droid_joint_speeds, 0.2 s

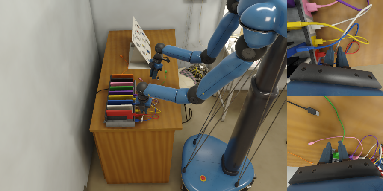R joints 14 9 85 12 -85 -54, 524 -276 843, 19 17 -97, -65 76 0, 22. L joints -18 22 60 8 -80 102, 533 35 802, 0 -14 -99, -100 8 -1, 14. Torso joints 762. Base. Camera 342 1067 1915, 13 -72 -68, -99 -17 -1

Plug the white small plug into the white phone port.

[0.00, 0.00, 0.00, 0.00, 0.00, 0.00, 0.77, 0.00, 0.01, 0.00, 0.00, -0.01, 0.00, 1.00, 0.000, 0.000, 0.000, 0.00]
